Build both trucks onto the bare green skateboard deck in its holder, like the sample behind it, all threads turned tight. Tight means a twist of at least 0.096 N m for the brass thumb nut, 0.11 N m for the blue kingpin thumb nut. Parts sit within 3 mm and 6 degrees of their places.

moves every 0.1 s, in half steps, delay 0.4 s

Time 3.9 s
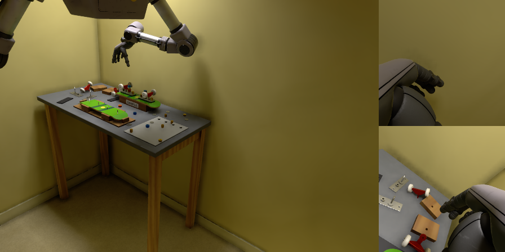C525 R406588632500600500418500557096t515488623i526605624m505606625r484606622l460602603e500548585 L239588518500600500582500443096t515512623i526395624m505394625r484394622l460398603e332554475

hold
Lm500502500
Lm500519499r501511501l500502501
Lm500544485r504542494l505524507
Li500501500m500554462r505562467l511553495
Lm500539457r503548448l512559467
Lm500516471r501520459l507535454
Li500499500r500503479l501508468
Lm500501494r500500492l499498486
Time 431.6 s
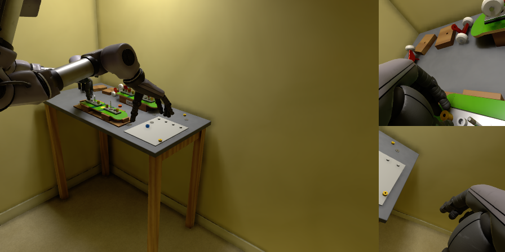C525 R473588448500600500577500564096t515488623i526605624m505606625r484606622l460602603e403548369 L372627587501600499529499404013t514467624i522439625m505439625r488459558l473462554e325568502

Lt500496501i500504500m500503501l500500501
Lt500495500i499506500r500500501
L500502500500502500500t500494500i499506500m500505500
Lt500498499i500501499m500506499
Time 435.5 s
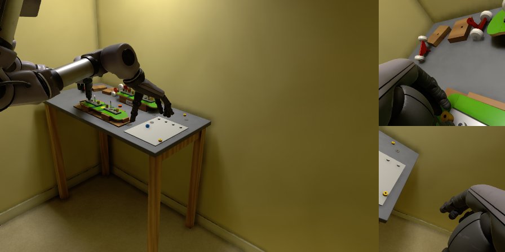C525 R473588448500600500577500564096t515488623i526605624m505606625r484606622l460602603e403548369 L372627587500600500534500406016t515469625i522438626m505438625r489460565l473462558e326568503

L500500500500502500500t500494500i499507500m500506500
Lt500499499i499508499m500506499
L500502500500524500500t501495498i500505498m500502499
L499502498500560500500t502486496i499508497m500504498r500499498l500500498
L498502497500590500500t503478493i499509496m500506496r500500497
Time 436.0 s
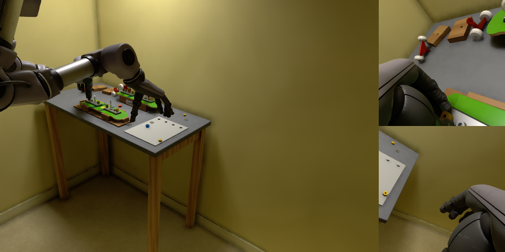C525 R473588448500600500577500564096t515488623i526605624m505606625r484606622l460602603e403548369 L372627587500600500534500406009t515466625i521442626m505442626r489460566l473463559e326568503

L497500500500600500500t502477492i499511496m500508496r500500497l500500497
L497500500500602500500i499512495r500500497
L497500500500602500500r500500497l500500498
L497500500500602500500r500500497l500500498
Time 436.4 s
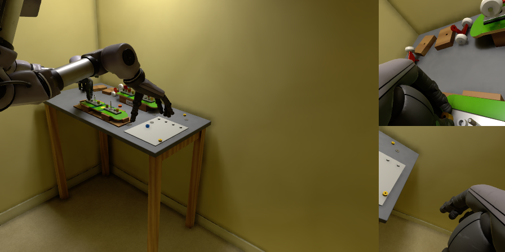C525 R473588448500600500577500564096t515488623i526605624m505606625r484606622l460602603e403548369 L372628587500600500507500400006t515465625i521444626m505444625r489460565l473462558e322568502

L498500501499604498500
L498498501499580498500r500499497l500499498
L498498501499544498500
Lr500499498l500499498
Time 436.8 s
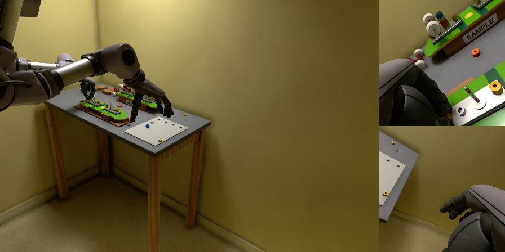C525 R473588448500600500577500564096t515488623i526605624m505606625r484606622l460602603e403548369 L372628587499600500433499426005t514464624i521444626m505444625r489460560l473462555e301563511

hold
Lt502485495i499510496m500505497r500499498l500499498
Lt501493498i500505499m500503499r500500499l500500499
Lt500499500i500501500m500501500r500500501l500500501
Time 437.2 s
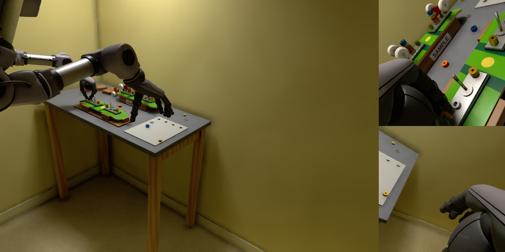C525 R473588448500600500577500564096t515488623i526605624m505606625r484606622l460602603e403548369 L371628587500600500411500455005t515464624i521444626m505444625r488459557l473461553e295559521

L500500500500478500500t500501500i500499500m500499500
L498500501500440500500
L500500500500412500500t500500499
L501500502501400502500t500501500i500499500m500499500
L501500502501396502500t500504500i500496499m500495500r500501500
L501500502501398502500t500504500i501495499r500501504l500501503
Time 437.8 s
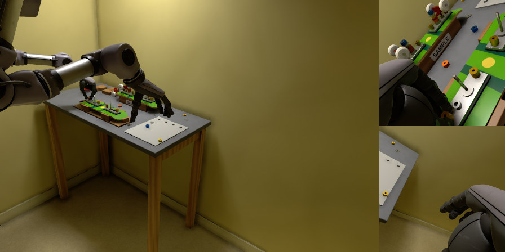C525 R472588448500600500577500564096t515488623i526605624m505606625r484606622l460602603e403548369 L371627587500600500413500450008t515466625i521442627m505443625r488458557l473461552e295560519

L501500502501396502500i500497499m500497500r500501506l500501505
L504500502501396502500t501500500r500501506l500501505
L503500500501420502500t500499500i500501500r500500504
L500500500501456502500l500500502
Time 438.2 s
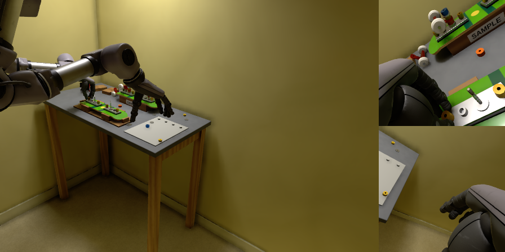C525 R473588448500600500577500564096t515488623i526605624m505606625r484606622l460602603e403548369 L371627587500600499470499405014t515468625i522439626m505440625r488459558l473461553e312566504

L497500500501486502500t500499500r500500502
hold
hold
hold
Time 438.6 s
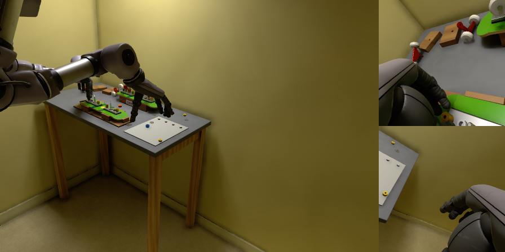C525 R473588448500600500577500564096t515488623i526605624m505606625r484606622l460602603e403548369 L372627587501600500528499404017t515470625i522437625m505438625r489460564l473462558e325568502

Lt500496500i500504500m500503500
L500500500498502501500t500494500i500505500m500505500
Lt500496500i499505500m500505500
L500500503500508500500t500500499i499506500m500505500
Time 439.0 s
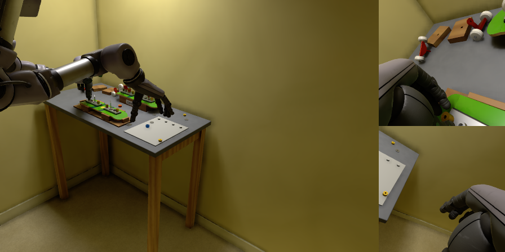C525 R473588448500600500577500564096t515488623i526605624m505606625r484606622l460602603e403548369 L372627587500600500534500406016t515469625i522438625m505438625r489460566l473462559e326568503

L498502501500542500500i500502500m500505500
L499502498500578500500t501492498i500502499m500501499
L498500497500598500500t502483496i500505498m500503498r500500498l500500498
L499500498499602498500t502477493i499510496m500506496r500500497
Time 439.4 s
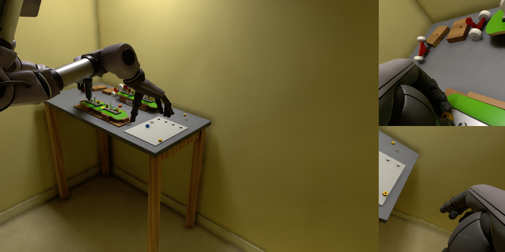C525 R473588448500600500577500564096t515488623i526605624m505606625r484606622l460602603e403548369 L372627587499600500533500405009t515467625i521442626m505443625r489460566l473462559e326568503

L498500501500602497500t501479492i499512495m500508496r500500497l500500497
L498500501500602497500r500500497
L498500501502602499500r500500497l500500498
L498498501500596500500t499481493i499513495r500500497l500500498
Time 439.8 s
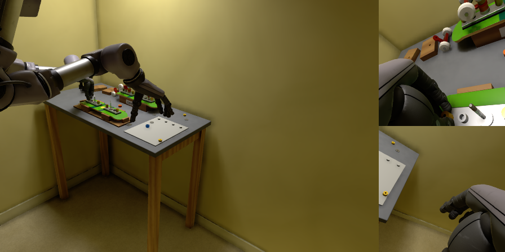C525 R473588448500600500577500564096t515488623i526605624m505606625r484606622l460602603e403548369 L372628587499600499481499402005t516464624i521443626m505445625r489460565l473462558e316567502

L500498500499564498500t498482493r500500497l500500498
L500498500499528498500
Lm500506497r500499497l500499498
L500500500
